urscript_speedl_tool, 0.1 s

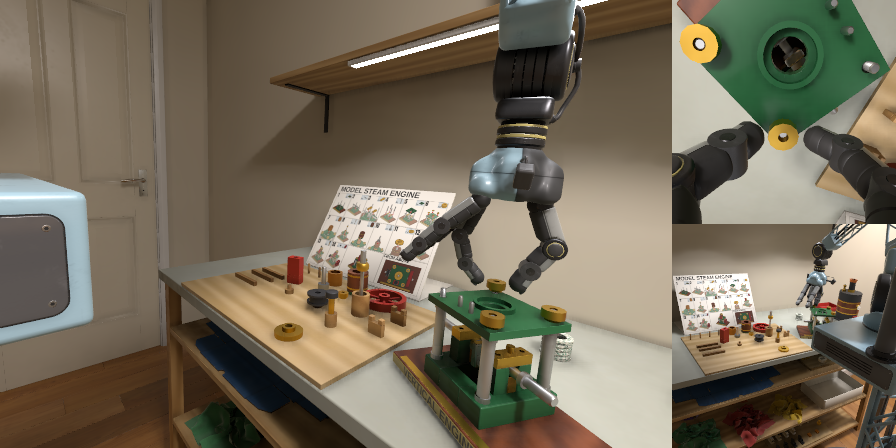R 239 128 457, -4 100 1, -91 -4 42, 31, tips 0 -28 176, 30 125 157, 0 26 179, -30 122 159. Camera 1096, 1 15 99, 100 -5 0

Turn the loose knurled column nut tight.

speedl(in_tool([0.000, 0.000, 0.000, 0.01, 0.09, -1.71]), a=5)
rq_move(202)
set_thumb([0.000, 0.000, 0.000])
set_index([0.000, 0.000, 0.000])
set_middle([0.000, 0.000, 0.000])
set_ring([0.000, 0.000, 0.000])
